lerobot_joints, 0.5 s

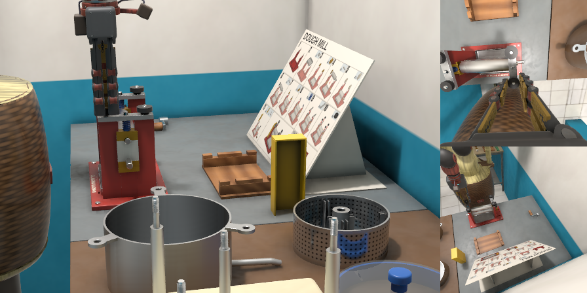R joints 21 -17 38 130 1 29 166, 307 -103 201, 0 0 -100, -13 -99 0, 28. Torso joints 262. Camera 126 -1412 523, 28 91 -30, 95 -30 -1
{"j1.pos": 21.2, "j2.pos": -16.7, "j3.pos": 38.0, "j4.pos": 129.7, "j5.pos": 0.9, "j6.pos": 28.7, "j7.pos": 165.5, "grip.pos": 21, "t1.pos": 262.1}

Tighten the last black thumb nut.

{"j1.pos": 21.0, "j2.pos": -16.8, "j3.pos": 37.9, "j4.pos": 129.8, "j5.pos": 0.6, "j6.pos": 29.0, "j7.pos": 168.2, "grip.pos": 26, "t1.pos": 262.1}
